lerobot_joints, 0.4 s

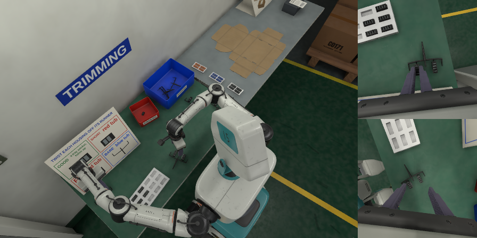R joints 86 17 -79 107 89 -100 23, 375 -17 902, 0 0 -100, 91 -41 0, 72. L joints 91 32 -112 38 108 -92 0, 555 393 819, -25 2 -97, 7 100 0, 13. Torso joints 302. Base. Camera 22 319 2141, 33 -34 -88, -77 -63 -4
{"right_j1.pos": 85.9, "right_j2.pos": 16.9, "right_j3.pos": -79.4, "right_j4.pos": 106.8, "right_j5.pos": 88.8, "right_j6.pos": -100.0, "right_j7.pos": 23.3, "right_grip.pos": 56, "left_j1.pos": 91.3, "left_j2.pos": 31.9, "left_j3.pos": -112.0, "left_j4.pos": 37.8, "left_j5.pos": 107.6, "left_j6.pos": -92.4, "left_j7.pos": -0.3, "left_grip.pos": 10, "t1.pos": 302.2, "forward.pos": 0.0, "left.pos": 0.0, "turn_left.pos": 0.0}

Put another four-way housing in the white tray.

{"right_j1.pos": 85.9, "right_j2.pos": 16.9, "right_j3.pos": -79.4, "right_j4.pos": 106.8, "right_j5.pos": 88.7, "right_j6.pos": -100.0, "right_j7.pos": 23.3, "right_grip.pos": 56, "left_j1.pos": 96.0, "left_j2.pos": 33.9, "left_j3.pos": -111.8, "left_j4.pos": 43.8, "left_j5.pos": 108.5, "left_j6.pos": -95.2, "left_j7.pos": 7.1, "left_grip.pos": 0, "t1.pos": 302.5, "forward.pos": 0.0, "left.pos": 0.0, "turn_left.pos": 0.0}
